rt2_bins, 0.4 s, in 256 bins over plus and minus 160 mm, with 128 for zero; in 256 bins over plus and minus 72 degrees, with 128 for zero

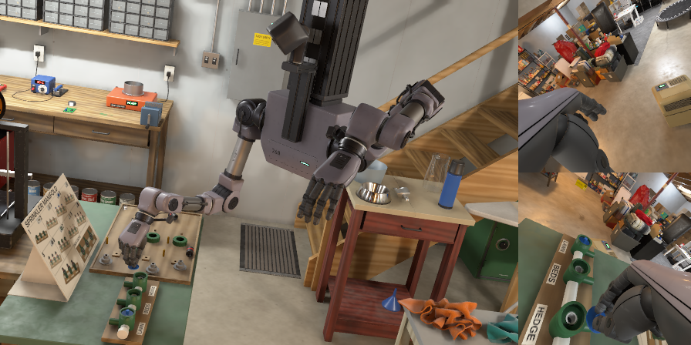R 496 -272 116, 0 -1 -100, 96 27 0, 2, tips 16 37 125, 21 55 125, 5 53 126, -12 42 57, -27 39 52. L 592 425 634, 0 0 -100, -100 0 0, 96, tips 15 12 123, 26 -105 124, 5 -106 125, -16 -106 122, -40 -102 103. Base. Camera 1642 995 1148, -76 -54 -36, -62 77 16

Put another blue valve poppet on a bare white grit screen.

0 170 185 121 128 128 164 255 128 128 128 128 128 128 128 128 128 128 128 128 128 128 128 128 128 128 128 128 128 0 128 128 128 128 128 128 128 128 128 128 128 128 128 128 128 128 128 128
